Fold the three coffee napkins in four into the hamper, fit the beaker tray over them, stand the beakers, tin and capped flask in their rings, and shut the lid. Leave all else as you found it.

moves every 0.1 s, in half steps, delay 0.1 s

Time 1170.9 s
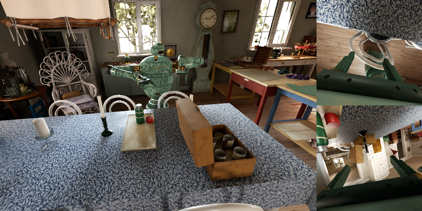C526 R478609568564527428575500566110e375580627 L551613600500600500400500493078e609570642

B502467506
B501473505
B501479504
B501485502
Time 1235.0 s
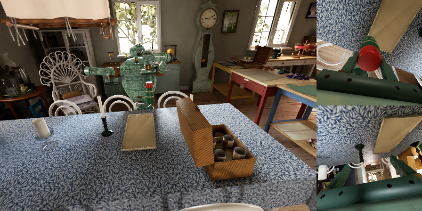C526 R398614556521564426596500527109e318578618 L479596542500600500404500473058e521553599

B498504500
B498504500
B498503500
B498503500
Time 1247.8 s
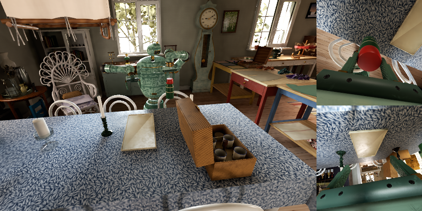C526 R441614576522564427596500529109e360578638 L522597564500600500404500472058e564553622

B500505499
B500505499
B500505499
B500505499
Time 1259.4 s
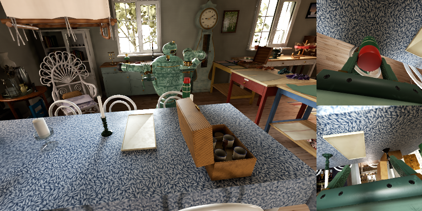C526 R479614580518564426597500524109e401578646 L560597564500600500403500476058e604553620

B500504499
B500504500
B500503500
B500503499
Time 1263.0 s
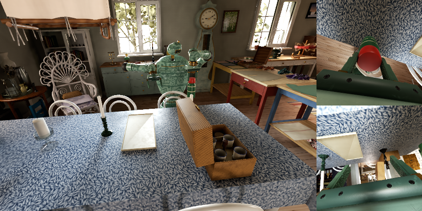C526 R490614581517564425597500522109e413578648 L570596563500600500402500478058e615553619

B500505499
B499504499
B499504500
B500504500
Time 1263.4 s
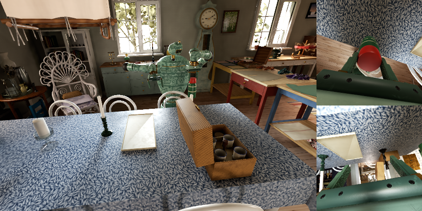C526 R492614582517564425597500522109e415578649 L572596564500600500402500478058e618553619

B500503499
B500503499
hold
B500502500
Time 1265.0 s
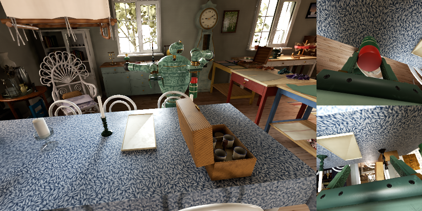C526 R495614582517564425598500522109e418578649 L575597563500600500402500478058e620553619

B500503499
B500504500
B500504500
B499505499
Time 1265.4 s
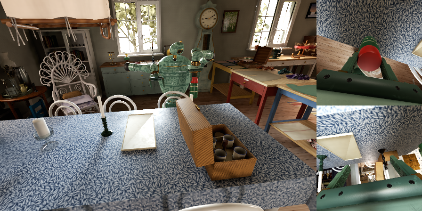C526 R496614582517564425598500522109e419578649 L576596563500600500402500479058e622553618

B499505499
B500505499
B500505499
B500505499
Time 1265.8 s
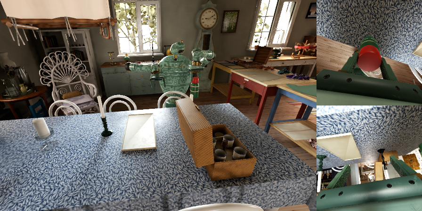C526 R498614582517564425598500522109e421578650 L578597563500600500402500479058e624553618

B500505499
B500505499
B500506500
B500506500
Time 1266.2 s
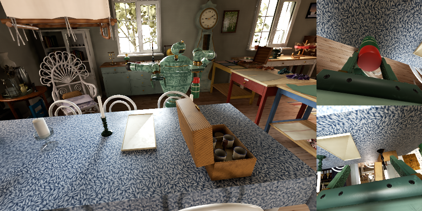C526 R500614582516564425598500521109e424578650 L580596563500600500402500479058e626553618

B499505499
B499505499
B500505499
B500505499
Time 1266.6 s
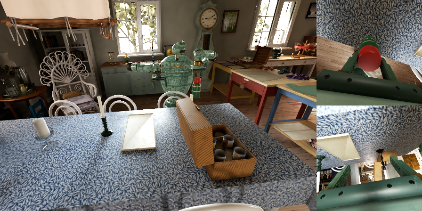C526 R501614582516564425598500521109e425578650 L581596563500600500402500479058e627553618

B500505499
B500505499
B500505499
B500504500
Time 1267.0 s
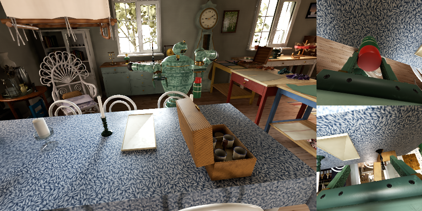C526 R503614582516564425598500521109e427578650 L583596563500600500402500480058e629553618

B500504500
B500504499
B500503499
B500503500
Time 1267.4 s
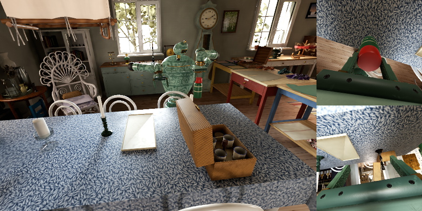C526 R505614582516564425598500521109e429578650 L585596563500600500402500480058e631553617

B499503500
hold
B500501500
B500501499
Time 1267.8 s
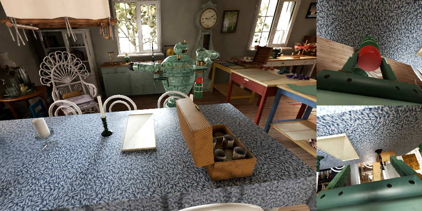C526 R506614582516564425598500521109e430578651 L586596563500600500402500480058e632553618

hold
hold
B500501500
hold
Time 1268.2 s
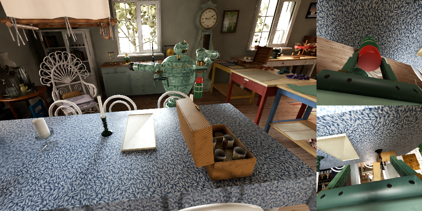C526 R506614582516564425598500520109e430578651 L586596563500600500402500480058e632553617

hold
B500502500
hold
B500502500
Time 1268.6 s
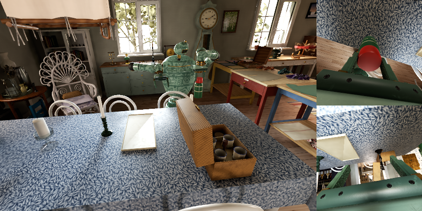C526 R506614582516564425598500520109e431578651 L586596563500600500402500480058e633553617

B500503500
B500503499
B500504499
B500504500
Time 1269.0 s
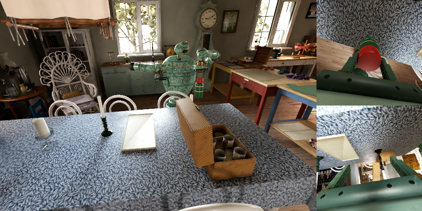C526 R507614582516564425598500520109e431578651 L587596563500600500402500480058e633553617

B500504500
B500504499
B500505499
B500505499
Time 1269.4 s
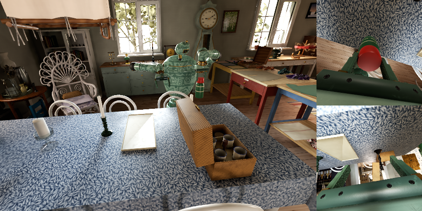C526 R509614582515564425598500520109e433578651 L589596562500600500402500480058e635553617

B500505499
B499505499
B499506499
B500506499
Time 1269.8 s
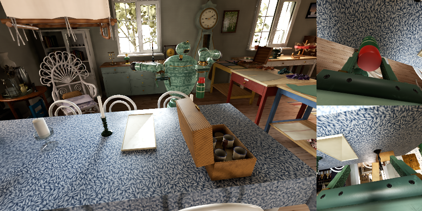C526 R511614583515564425598500520109e435578651 L590597562500600500402500481058e637553617

B500505499
B500505499
B500506499
B500506500
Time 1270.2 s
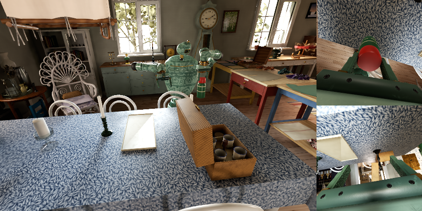C526 R512614583515564425598500520109e437578652 L592596562500600500402500481058e639553617

B500505500
B500505499
B499505499
B499504499
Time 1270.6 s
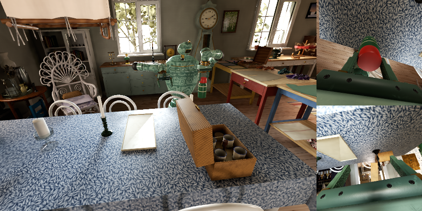C526 R515614583515564425598500519109e440578652 L595597562500600500402500481058e642553616

B500504499
B500504499
B500504500
B500503500
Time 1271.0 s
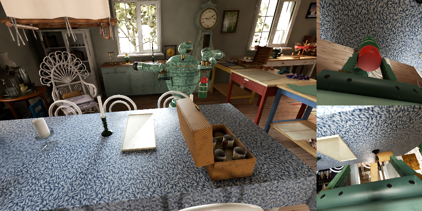C526 R516614583515564425598500519109e441578652 L596597562500600500402500481058e643553616

B500503499
B500503499
hold
B500501500
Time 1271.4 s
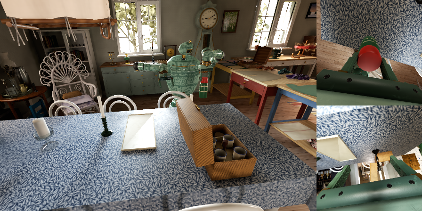C526 R517614583515564425598500519109e443578652 L597597562500600500402500481058e644553616

B500501500
hold
hold
B500501500
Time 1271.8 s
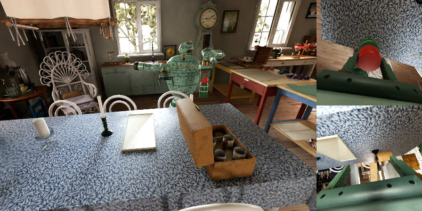C526 R518614583515564425598500519109e443578652 L597596562500600500402500481058e644553616

hold
B500501500
B500502500
hold
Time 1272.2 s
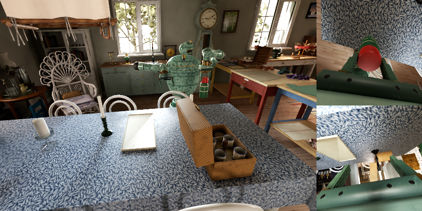C526 R518614583515564425598500519109e443578652 L598596562500600500402500481058e645553616

B500502500
B500503499
B500503499
B500504500
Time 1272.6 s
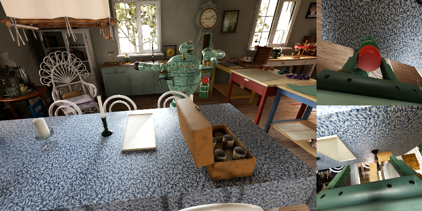C526 R519614583514564425598500519109e444578652 L598596562500600500402500482058e646553616

B499504500
B499504499
B500504499
B500505499
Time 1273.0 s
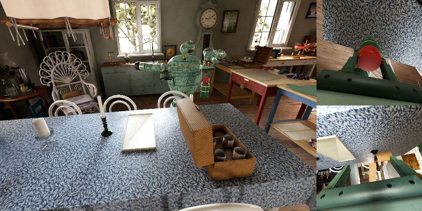C526 R520614583514564425598500519109e446578653 L600596562500600500402500482058e647553616

B500505499
B500505499
B500505499
B500506499
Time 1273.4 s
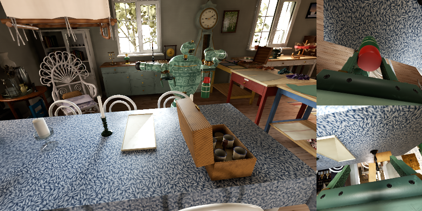C526 R522614583514564425598500518109e448578653 L602596562500600500402500482058e649553615

B500506499
B499505499
B499505500
B500506500
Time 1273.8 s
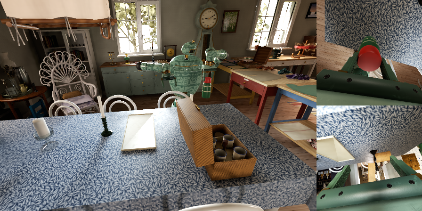C526 R524614583514564425598500518109e450578653 L604597562500600500402500482058e651553615

B500506499
B500505499
B500505499
B500505499
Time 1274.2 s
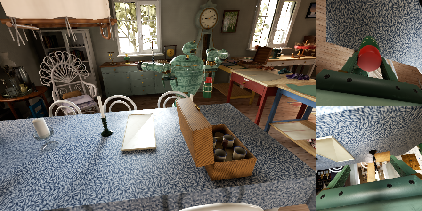C526 R526614583514564425598500518109e452578653 L606597561500600500402500482058e653553615

B500504499
B500504500
B500504500
B500504499
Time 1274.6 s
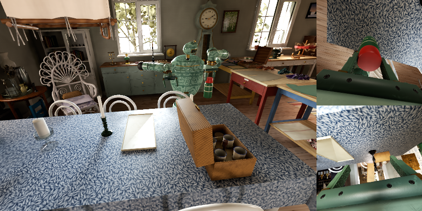C526 R528614583514564425598500518109e454578653 L607596561500600500402500483058e655553614

B500503499
B499503499
hold
B500502500
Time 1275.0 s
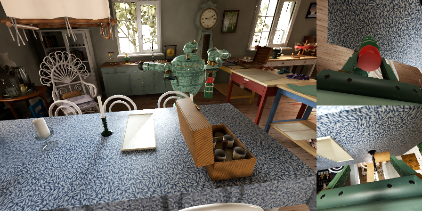C526 R529614583514564425598500518109e455578654 L608597561500600500401500483058e656553614

hold
B500502500
hold
hold
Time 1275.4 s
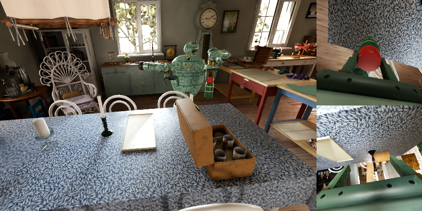C526 R530614583514564425598500518109e456578654 L609597561500600500401500483058e657553614

hold
B500501499
B500502499
B500503500
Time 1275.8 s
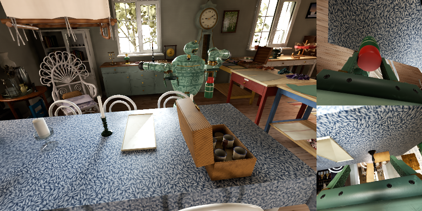C526 R530614583513564425598500517109e456578654 L609596561500600500401500483058e657553614

B500504500
B500505499
B500506499
B500507499
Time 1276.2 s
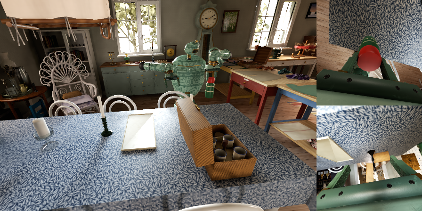C526 R531614583513564425598500517109e458578654 L611596561500600500401500483058e659553614

B499508499
B499509499
B500509498
B500510498
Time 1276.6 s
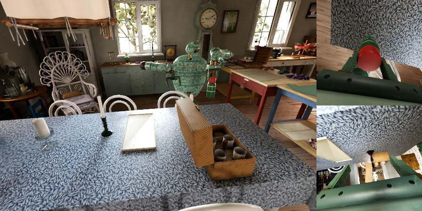C526 R535614583513564424599500517109e462578654 L614596561500600500401500484058e662553613

B500511498
B499512498
B499512498
B500513498
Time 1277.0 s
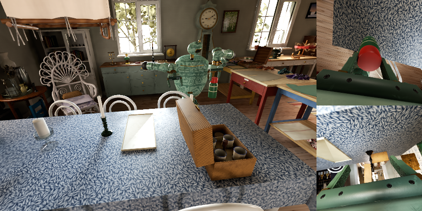C526 R539614583513564424599500516109e466578655 L618596560500600500401500484058e667553613

B500514498
B499514498
B499515498
B499515498
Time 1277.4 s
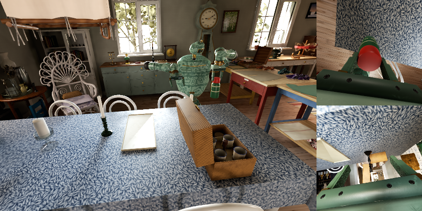C526 R544614583512564424599500516109e472578655 L623596560500600500401500485058e672553612

B500516497
B500516497
B499517497
B499517498
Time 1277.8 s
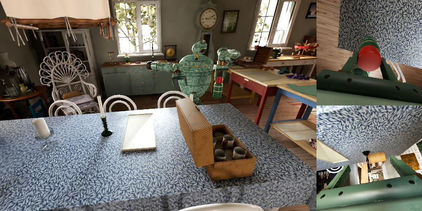C526 R550614583511564424599500515109e479578656 L629597559500600500401500486058e678553611

B499517497
B499517497
B500518497
B500518497
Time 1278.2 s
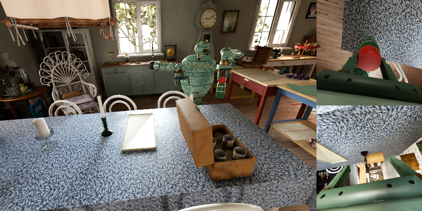C526 R556614583511564424599500514109e484578656 L634596558500600500401500486058e683553610

B499518497
B499518498
B499518498
B499517497
